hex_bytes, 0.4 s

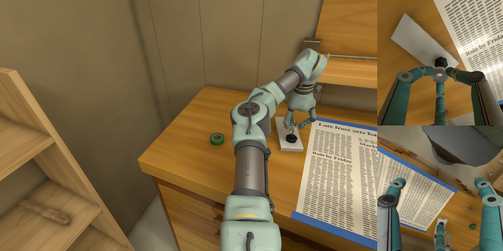R 349 349 217, 0 100 0, -87 0 48, 142, tips 0 -82 147, 71 41 147, -71 41 147. L 330 533 625, 2 100 4, 87 0 -48, 28, tips 0 21 146, 20 -11 146, -19 -11 146. Camera 631, -7 62 78, 99 12 0

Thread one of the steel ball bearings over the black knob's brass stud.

8008008008008008000008008008008008008008008008007E48228E6800800800E85800800800800800800800800800
